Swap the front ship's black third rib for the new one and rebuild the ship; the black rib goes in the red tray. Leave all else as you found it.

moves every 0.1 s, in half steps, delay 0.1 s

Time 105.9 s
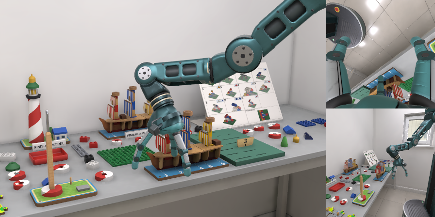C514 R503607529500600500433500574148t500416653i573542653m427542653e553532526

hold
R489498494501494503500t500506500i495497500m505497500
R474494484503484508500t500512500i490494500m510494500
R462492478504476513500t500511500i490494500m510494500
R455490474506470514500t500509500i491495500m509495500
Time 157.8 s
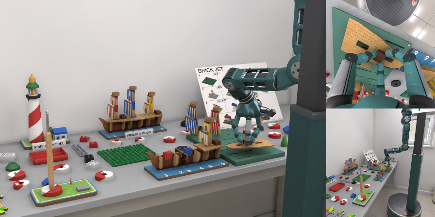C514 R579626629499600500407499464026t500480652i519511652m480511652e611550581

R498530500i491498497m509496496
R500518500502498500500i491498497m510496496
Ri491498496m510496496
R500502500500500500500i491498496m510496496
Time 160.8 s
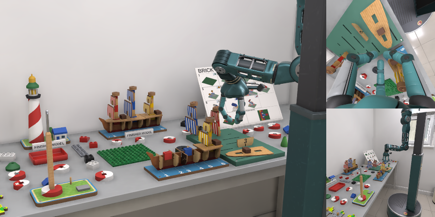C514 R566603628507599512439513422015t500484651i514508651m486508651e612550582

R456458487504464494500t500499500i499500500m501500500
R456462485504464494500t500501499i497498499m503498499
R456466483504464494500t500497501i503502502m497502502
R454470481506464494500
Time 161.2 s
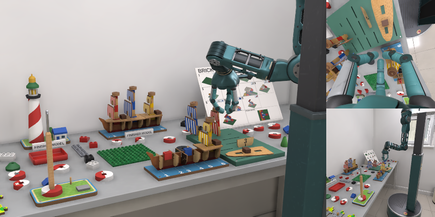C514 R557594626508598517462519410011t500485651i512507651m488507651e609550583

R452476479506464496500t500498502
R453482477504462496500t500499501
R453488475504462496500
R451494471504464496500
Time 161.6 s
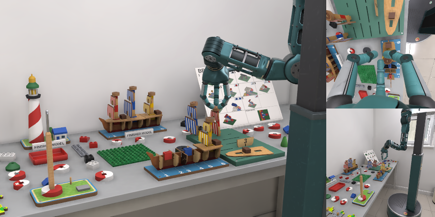C514 R547588622507597523488524404016t500483652i514508652m486508652e605550584

R451502469504464496500
R453510469504464496500
R453518467506464496500
R455526463506464498500
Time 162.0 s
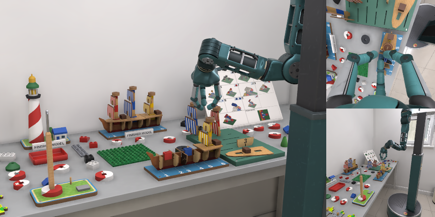C514 R536589615503596529517528406016t500483652i514508652m486508652e602550583

R457532461506464498500
R461540461504464498500
R463548461504464498500
R467556459506464500500
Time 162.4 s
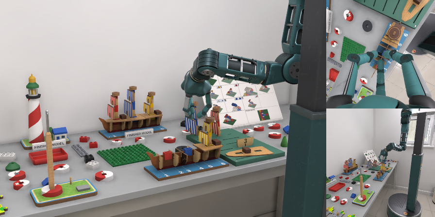C514 R527595608498594533539531413016t500483652i514508652m486508652e601550583

R473560461506464500500
R481562464506464498500
R487562468508464498500
R495560472508464498500
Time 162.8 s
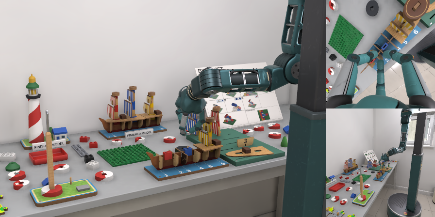C514 R521607600490593536561534428016t500483652i514508652m486508652e601550582

R501556478506464498500
R506548484506468498500
R508536488504472498500
R506520494502482498500
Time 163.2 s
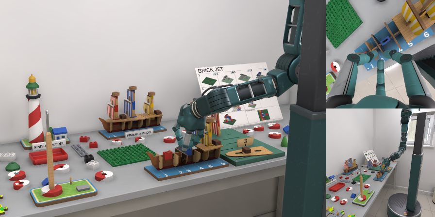C514 R521619595483591538577536448016t500483652i514508652m486508652e603550582

hold
hold
R500500500
hold
hold
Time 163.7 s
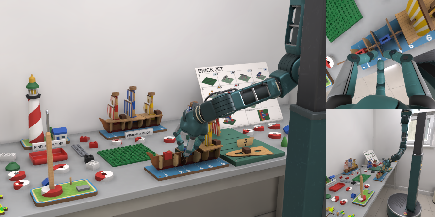C514 R521622594480591537581536454016t500483652i514508652m486508652e605550583

hold
R496510506
R494522510
R492528512500502500500
R494526512t500503500i498499500m502499500
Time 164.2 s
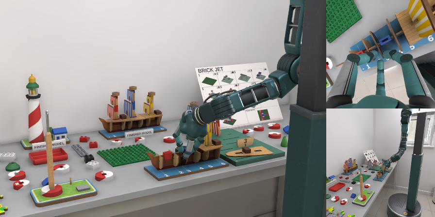C514 R521624595481591537581536454016t500483652i514508652m486508652e603550583

R496518508t500505500i496498500m504498500
R498510504t500505500
Rt500505500i496498500m504498500
R500500500t500505500i501500500m504498500
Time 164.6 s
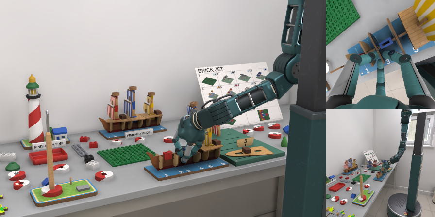C514 R520628597481591537581536454009t500488653i512507652m489507652e601550582

Rt500500499m504498500
Rt500499500m504497500
Rm505497500
Rt500505498i493496497m506497497
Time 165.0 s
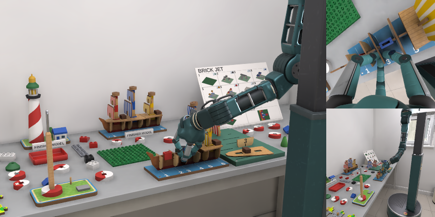C514 R520628597481591537581536454006t500489652i513507653m492505653e601550582

Rt500513493i484491490m514492489
Rt500520488i475486482m522487480
Rt500521486i472484478m526485477
Rt500521487
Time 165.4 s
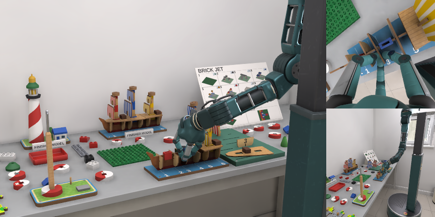C514 R520628597481591537581536454000t500493651i511506651m495503651e601550582

Rt500521486i472484478m526485477
hold
Rt500522486i471483477m527484476
R502496496t500522485i470483476m528484475
R502494494i470483475m528484474
R502492494
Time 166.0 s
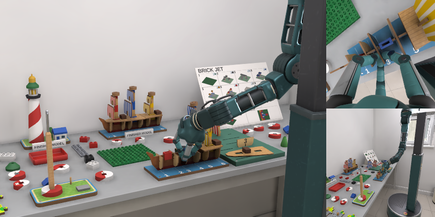C514 R520628597481591537581536453000t500493651i510506651m495503651e601550582

R504488494
R504482492
R504478492
R504474494
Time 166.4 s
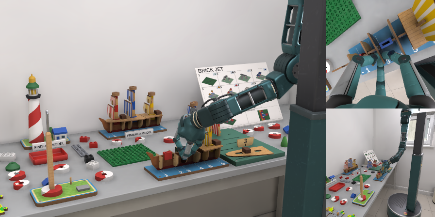C514 R520626596481591537581536454000t500493651i510506651m495503651e602550582

R502470494
R502464496
R502460496
R502460498
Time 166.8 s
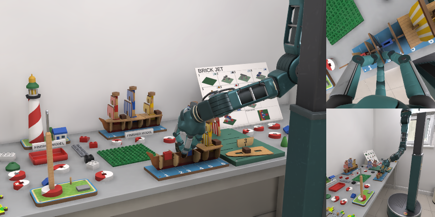C514 R520620596481591537581536453000t500493651i510506651m495503651e605550583

R500466500
R500474500t500523484
hold
hold
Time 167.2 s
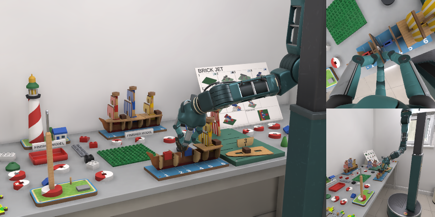C514 R520614596481591537581536454000t500494650i510506651m495503651e606550583

hold
hold
hold
R496488502498504504500
R490470506492510506500
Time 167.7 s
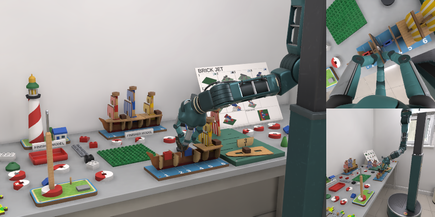C514 R520615596481591537581536454000t500494650i510506651m495503651e606550583

R476452513486518510500
R460438519482524512500
R449430525480528512500
R445424529478528513500
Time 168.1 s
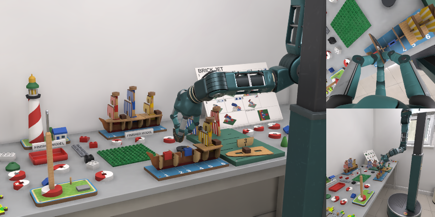C514 R514604599479593530570536439000t500494650i510506651m495503651e602550583

R445422529478528515500
R447422527480528516500
R451424525480528516500
R455428525480526516500
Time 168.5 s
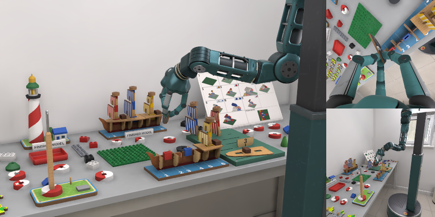C514 R502588604474594520552531421000t500494650i510506651m495503651e591548583

R459434523478526515500
R463438521478526515500
R468442519480526518500
R472448517480524518500
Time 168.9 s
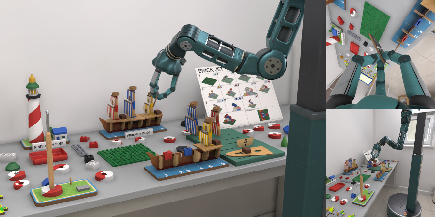C514 R495576608467594511535523409000t500494650i510506651m495503651e583547584

R476452513478524517500
R480454514478524517500
R484458514478526517500
R486460512478526517500
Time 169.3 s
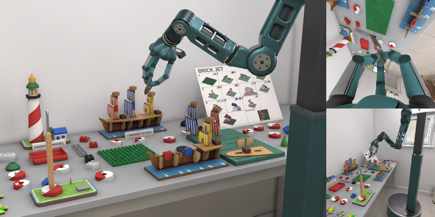C514 R489565611456590503516512402000t500494650i510506651m495503651e576544587

R488464510478524515500
R490466510480524516500
R492466510480526518500
R492468508478526517500
